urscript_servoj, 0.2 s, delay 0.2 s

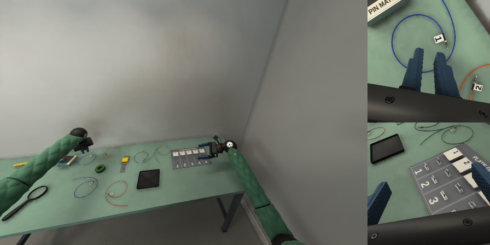R joints 14 24 -3 99 -92 76 -61, 769 -231 128, 28 90 -34, 96 -29 0, 110. L joints 50 47 -46 69 -139 79 52, 947 613 90, 26 29 -92, 64 -77 -6, 16. Torso joints 825. Base. Camera 153 -12 758, 84 -14 -52, -16 -99 0
servoj([0.2461, 0.4216, -0.0538, 1.7350, -1.6035, 1.3285, -1.0708]) # right
rq_move(0) # right
servoj([0.8791, 0.8175, -0.8106, 1.2020, -2.4204, 1.3842, 0.9136]) # left
rq_move(218) # left
set_torso([0.825])
set_base([0.000, 0.000, 0.0000])

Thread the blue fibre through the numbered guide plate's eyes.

servoj([0.9338, 0.7709, -0.8368, 1.0886, -2.2826, 1.4337, 0.6052]) # left
